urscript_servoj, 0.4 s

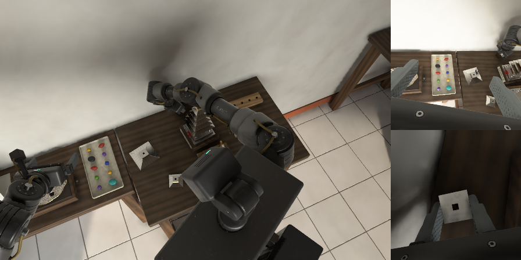R joints 74 15 -125 36 -67 -1 35, 608 -421 828, -3 -42 -91, -100 8 0, 39. L joints 103 47 -68 121 -71 -3 -54, 554 163 1317, 55 -52 -65, -69 -73 0, 110. Torso joints 847. Base. Camera 21 151 2095, 31 -36 -88, -78 -62 -2
servoj([1.2884, 0.2692, -2.1821, 0.6344, -1.1673, -0.0150, 0.6053]) # right
rq_move(164) # right
servoj([1.8034, 0.8174, -1.1851, 2.1140, -1.2471, -0.0588, -0.9465]) # left
rq_move(0) # left
set_torso([0.847])
set_base([0.000, 0.000, 0.0000])

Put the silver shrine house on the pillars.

servoj([1.3636, 0.3352, -2.1495, 0.8327, -1.2067, -0.0920, 0.6401]) # right
rq_move(187) # right
servoj([1.8036, 0.8183, -1.1848, 2.1156, -1.2471, -0.0586, -0.9456]) # left
set_base([0.000, 0.000, -0.0003])
